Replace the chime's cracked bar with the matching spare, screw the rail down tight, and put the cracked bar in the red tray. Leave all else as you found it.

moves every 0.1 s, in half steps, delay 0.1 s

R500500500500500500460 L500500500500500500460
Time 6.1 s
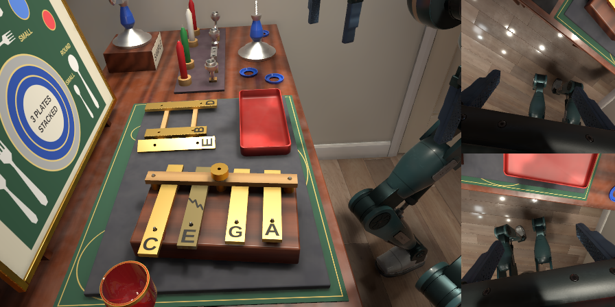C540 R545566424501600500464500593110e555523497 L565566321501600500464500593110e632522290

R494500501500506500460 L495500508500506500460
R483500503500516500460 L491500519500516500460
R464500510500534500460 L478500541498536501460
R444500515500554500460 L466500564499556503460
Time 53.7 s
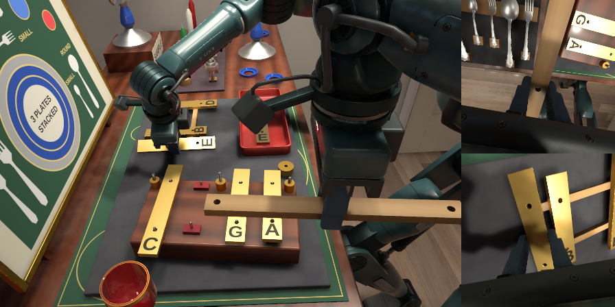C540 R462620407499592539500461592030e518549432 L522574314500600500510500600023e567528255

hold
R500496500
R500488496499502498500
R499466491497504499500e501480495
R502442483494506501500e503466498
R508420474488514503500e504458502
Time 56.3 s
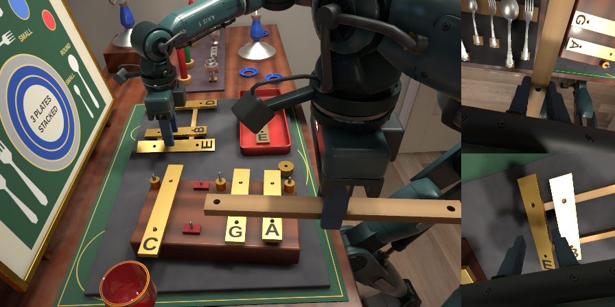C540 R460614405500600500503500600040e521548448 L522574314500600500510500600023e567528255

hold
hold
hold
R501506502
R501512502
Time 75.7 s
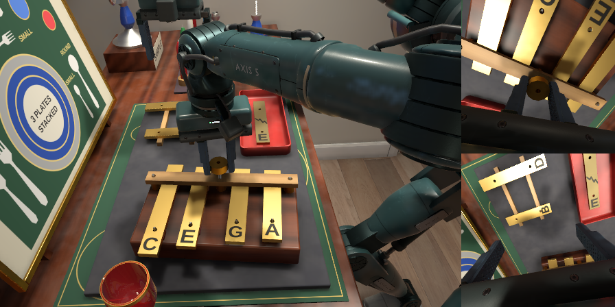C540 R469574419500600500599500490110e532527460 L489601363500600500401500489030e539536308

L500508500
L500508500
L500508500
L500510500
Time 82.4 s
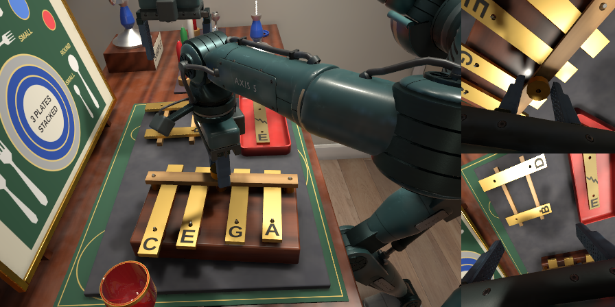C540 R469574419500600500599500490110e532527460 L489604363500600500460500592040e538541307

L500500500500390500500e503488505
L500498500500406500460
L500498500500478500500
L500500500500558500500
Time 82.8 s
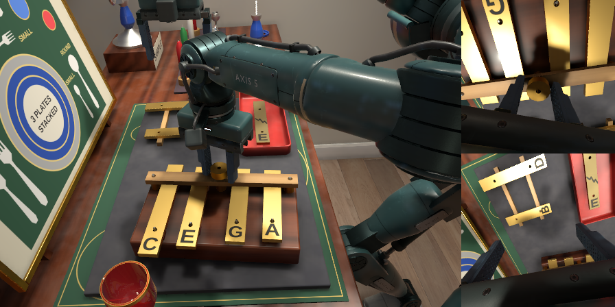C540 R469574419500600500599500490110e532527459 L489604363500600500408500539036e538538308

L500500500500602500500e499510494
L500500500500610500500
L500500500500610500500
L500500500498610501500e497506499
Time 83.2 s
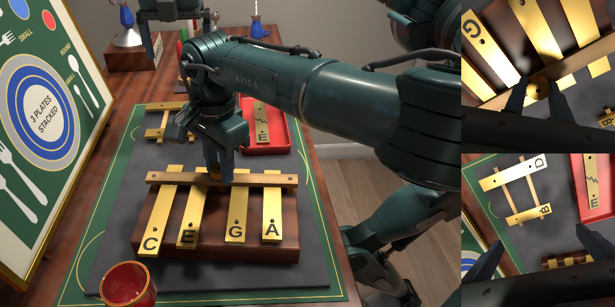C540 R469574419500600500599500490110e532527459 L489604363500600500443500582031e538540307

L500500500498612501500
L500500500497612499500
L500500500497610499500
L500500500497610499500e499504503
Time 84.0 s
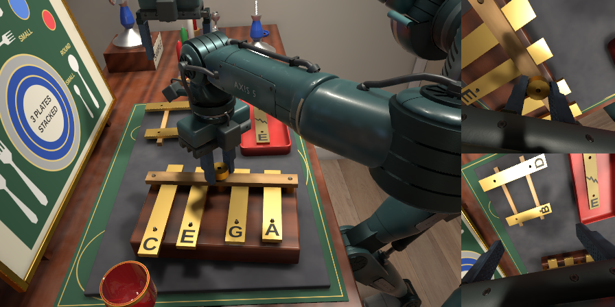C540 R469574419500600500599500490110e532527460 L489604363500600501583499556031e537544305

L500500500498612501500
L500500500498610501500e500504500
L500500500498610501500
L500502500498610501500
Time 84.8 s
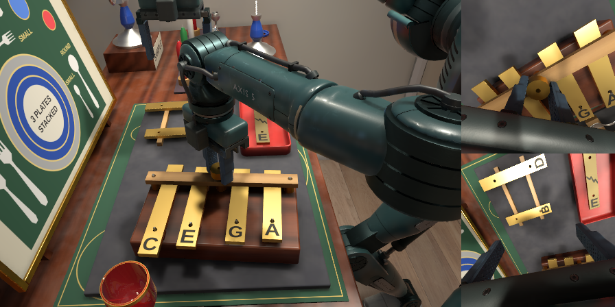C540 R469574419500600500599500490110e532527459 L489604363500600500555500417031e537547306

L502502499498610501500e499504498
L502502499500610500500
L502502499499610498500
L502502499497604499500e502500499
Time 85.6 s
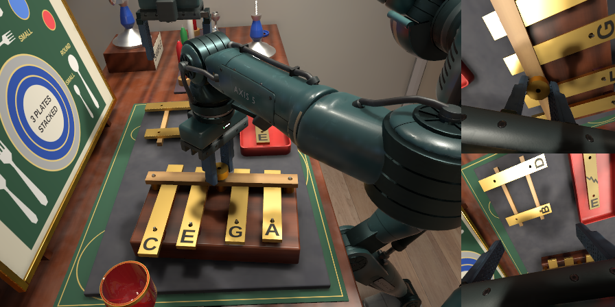C540 R469574419500600500599500490110e532527460 L489604364500600501435500424031e537548305

L502500499500456500510
L502500499500412500509
L499500498500390500500e499496503
L500500500500390500500
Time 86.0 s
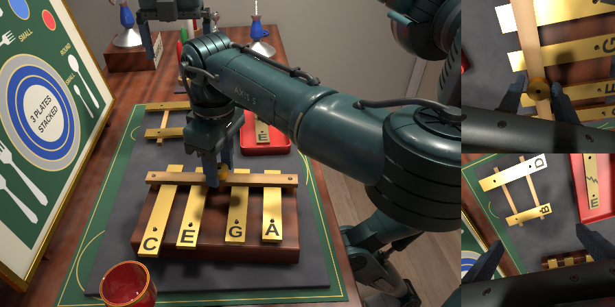C540 R470574419500600500599500490110e532527459 L489604363500600501460500408041e537548305

L500500500500390500500e500488504
L500500500500390500500
L498500501500390500500
L500500500502390499500
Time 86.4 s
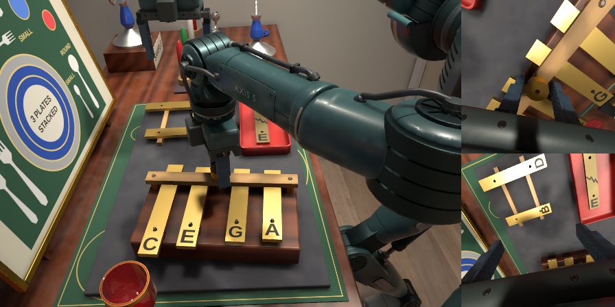C540 R469574419500600500599500490110e532527459 L489604363500600500537500407040e537547305

L500500500503390501500e501494497
L499500498501390502500
L500500500500390500500e503488501
L500500500502390499500
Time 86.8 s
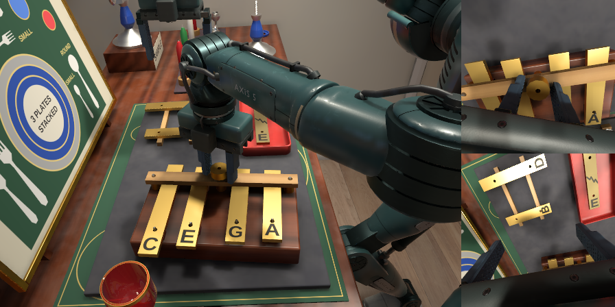C540 R469574419500600500599500490110e532527459 L489604363499600500592501461040e537546305

L500498500502390499500
L500500500502390499500e501492502
L500500500500390500500
L500500500500390500500
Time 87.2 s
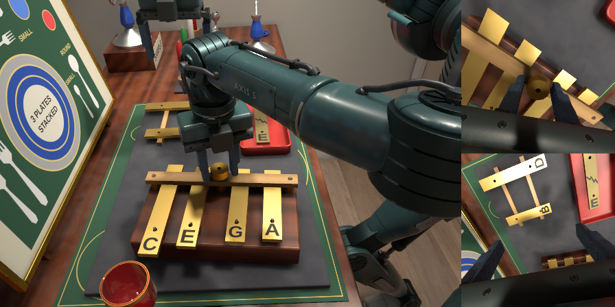C540 R469574419500600500599500490110e532527459 L489604363500600500593500538040e537545305

L500500500500390500500e502490503
L500500500502390499500
L501500502503390501500
L500500500501390502500
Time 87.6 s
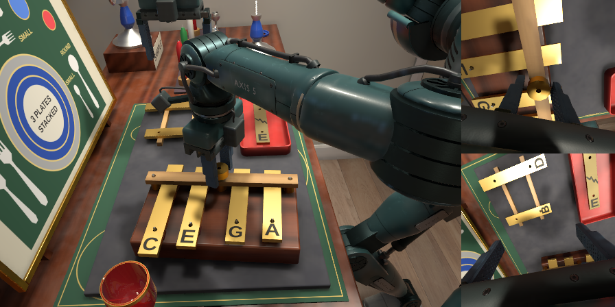C540 R469574419500600500599500490110e532527460 L489604363500600500539500592040e537543306

L500500500500390500500e502490503
L500500500502390499500
L500500500502390499500e504486502
R500500500 L500500500500390500500
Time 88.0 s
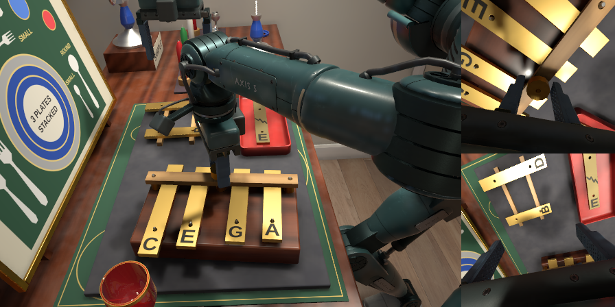C540 R469574419500600500599500490110e532527460 L489604363500600500462500592040e538541306

L501498502501392502500
L501500502501406502460e501492502
L499500498500478500500
L500500500500556500500e499502498
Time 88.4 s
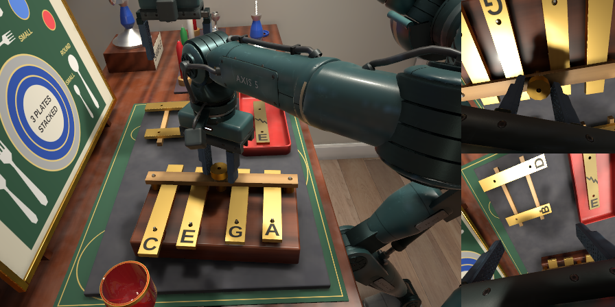C540 R470574419500600500599500490110e532527460 L489604363500600500409500542038e538539307

L500500500500600500500
L500500500499610498500
L500500500499612498500e499510498
L500500500498610501500
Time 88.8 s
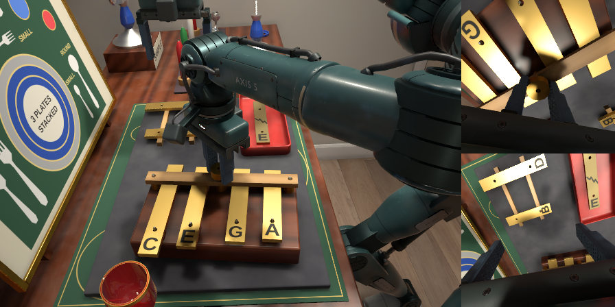C540 R469574419500600500599500490110e532527460 L489604363500600500444500583030e538541306

L500500500498610501500
L500500500498610501500e499508498
L500500500498610501500
L500500500498610501500
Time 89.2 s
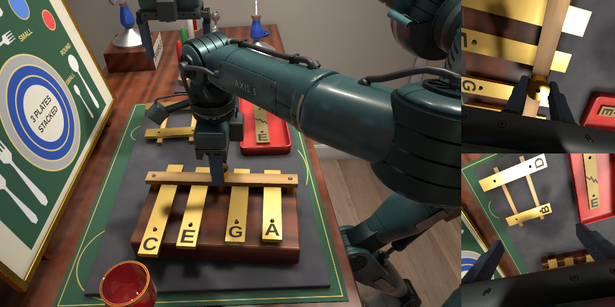C540 R469574419500600500599500490110e532527460 L489604363500600501520499598030e537543306

L500500500498610501500e498506501
L500502500497610502500
L500500500497610502500
L500500500497610502500e500506500
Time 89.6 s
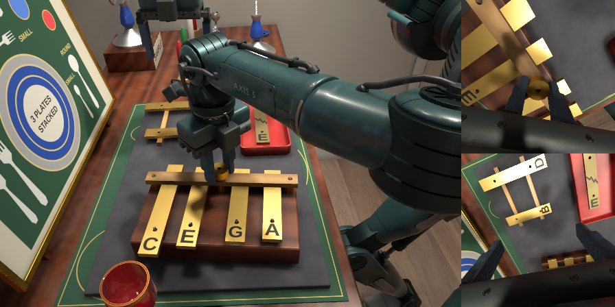C540 R469574419500600500599500490110e532527460 L489604363501600501583499555030e537545305

L500500500498610501500
L500500500498610501500e500502500
L500502500498610501500
L500502500498610501500
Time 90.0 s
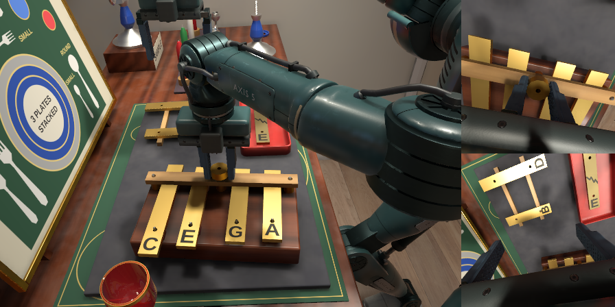C540 R469574419500600500599500490110e532527460 L489604363501600500598499480030e537546306

L500502500498612501500e500502500
L500502500498612501500
L500502500498610501500
L500502500498610501500
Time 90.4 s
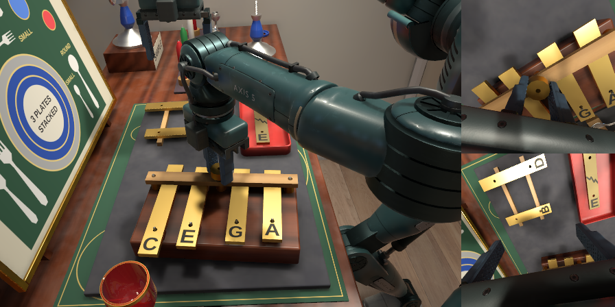C540 R470574419500600500599500490110e532527460 L489604363500600500554500416030e537547305

L500502500498610501500e501504497
L500502500498610501500
L502502499498610501500
L502502499498602501500e498500501
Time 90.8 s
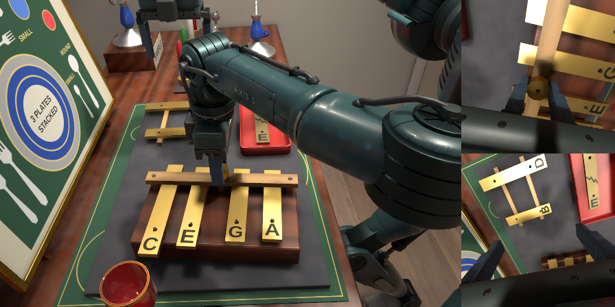C540 R469574419500600500599500490110e532527460 L489604363500600501479501402030e537548305

L500502500498566501500
L500500500498528501500
hold
hold
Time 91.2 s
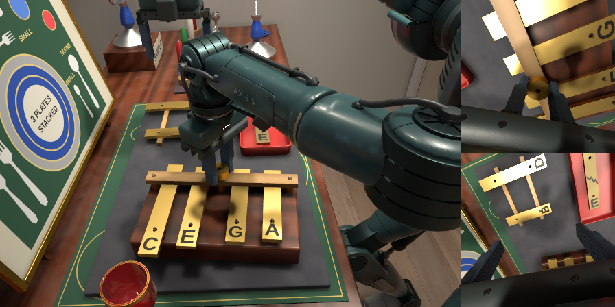C540 R469574419500600500599500490110e532527460 L489604364500600501435501424030e537549305

L502500499498456501510
L502500499498412501500
L500500500500392500500e501490502
L498500501500390500500
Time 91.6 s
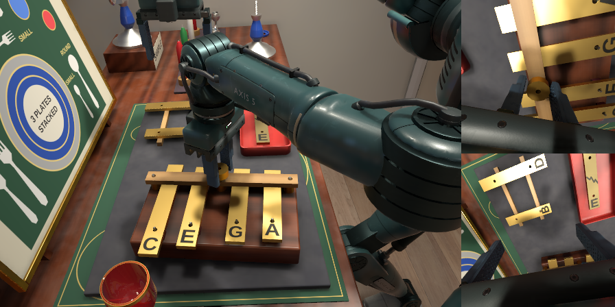C540 R469574419500600500599500490110e532527460 L489604363500600500460500408040e537549305

L497500499500390500500
L500500500500390500500
L500500500501390502500e502492496
L500500500501390502500
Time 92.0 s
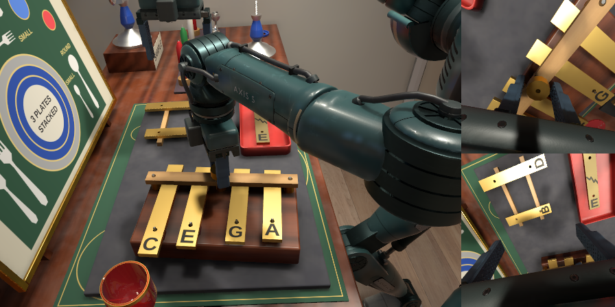C540 R469574419500600500599500490110e532527460 L489604363500600500536500407040e537548305

L500500500500392500500
L499500498502392499500e502494499
L500500500502390499500
L500498500500390500500
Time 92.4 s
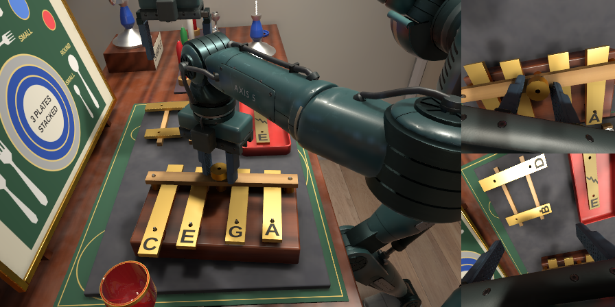C540 R469574419500600500599500490110e532527460 L489604363500600500591500459040e537546305

L501500502500392500500e503492501
L500500500501392502500
L500500500503390501500
L500500500502390499500e503490501
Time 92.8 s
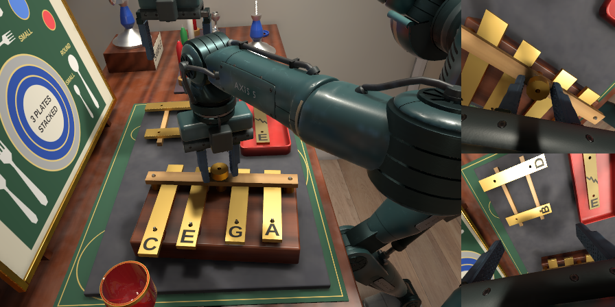C540 R469574419500600500599500490110e532527460 L489604363500600500593500535040e537545306

L500500500502390499500
L500500500500390500500
L500500500502392499500e501492502
L500500500502392499500
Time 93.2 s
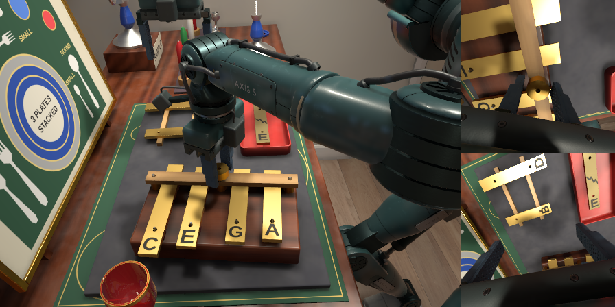C540 R470574419500600500599500490110e532527460 L489604363500600500541500591040e537543306

L500500500501390502500
L501500502500390500500e501490506
L500500500500392500500
L500500500500392500500
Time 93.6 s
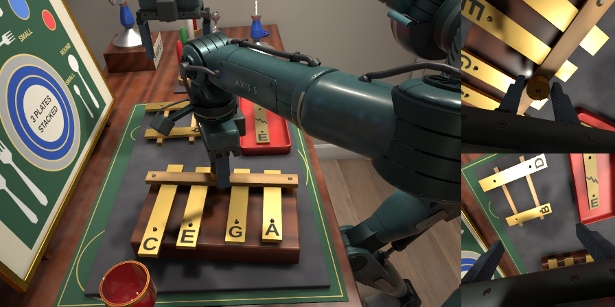C540 R469574419500600500599500490110e532527460 L489604363500600500464500593040e538542306

L500500500503390501500e501488502
L500498500503404501460
L500500500500476500500
L500502500500554500500
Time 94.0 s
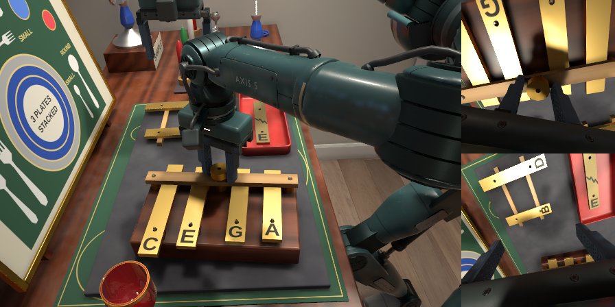C540 R469574419500600500599500490110e532527460 L489604363500600500410500544038e538539307

L500502500498596501500e497508499
L500502500498604501500
L500502500498606501500
L500502500499604498500e499510498
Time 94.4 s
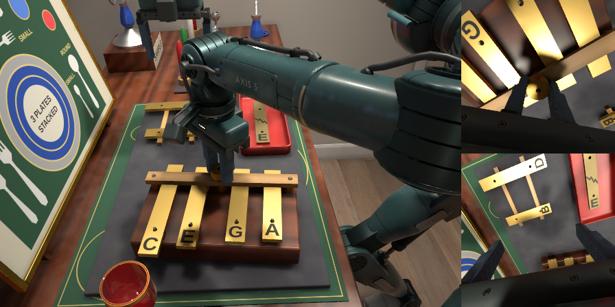C540 R470574419500600500599500490110e532527460 L489604363500600500444500583031e538541306

L500502500499604498500
L500502500497604499500
L500502500497604499500e500506500
L500502500498604501500
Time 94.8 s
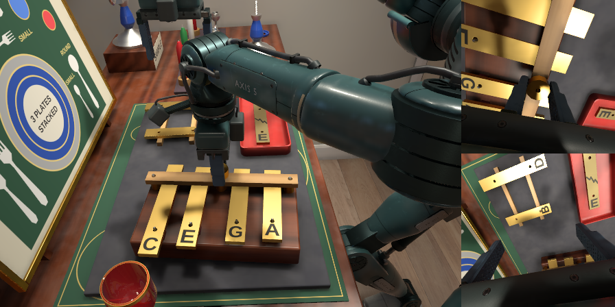C540 R469574419500600500599500490110e532527460 L489604363500600500524500597031e537543306

L500502500498604501500
L500502500497604499500
L500502500497604499500e501504502
L500502500498604501500
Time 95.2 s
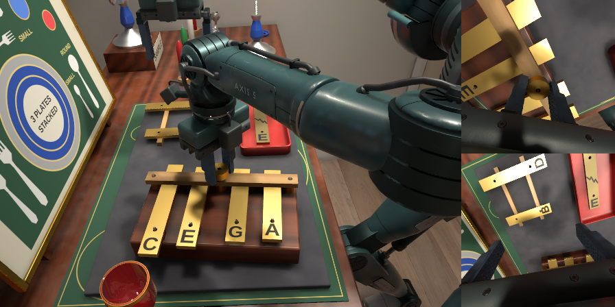C540 R469574419500600500599500490110e532527460 L489604363500600501578500562031e537545305

L500502500498604501500
L500502500498604501500e500502500
L500502500498604501500
L500502500498600501500
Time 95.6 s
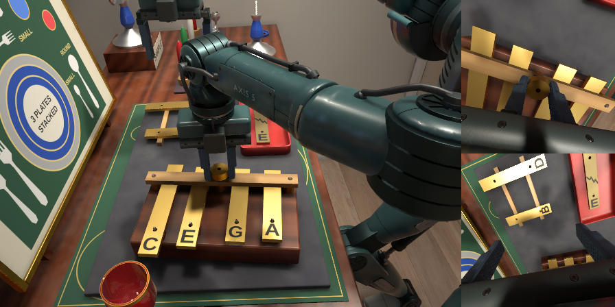C540 R469574419500600500599500490110e532527460 L489604363501600501600500493031e537546305

L500502500498576501500
L500502500498550501500
L500502500498534501500
L500502500500532500500
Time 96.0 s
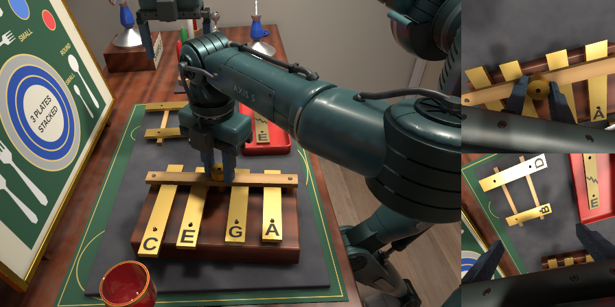C540 R470574419500600500599500490110e532527460 L489604363500600500581500441031e537547306

L500502500500532500500
L500502500500532500500e502496496
L500502500500532500500
L500502500500532500500
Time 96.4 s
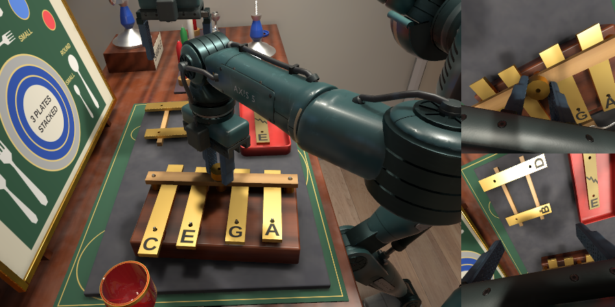C540 R470574419500600500599500490110e532527460 L489604363500600500566500425031e537547306

L500502500500532500500
L500502500500532500500
L500502500500532500500
L500502500500532500500
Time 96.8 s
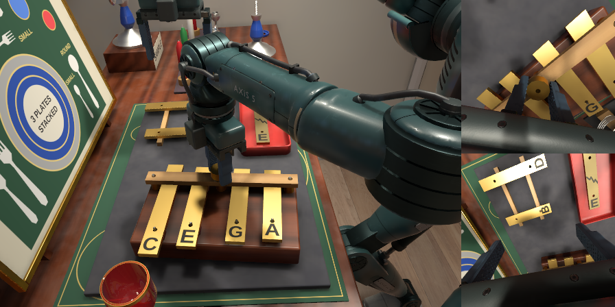C540 R470574419500600500599500490110e532527460 L489604363500600500547500412030e537547305

L500502500500526500500
L500502500500518500500
L500500500500498500500
hold
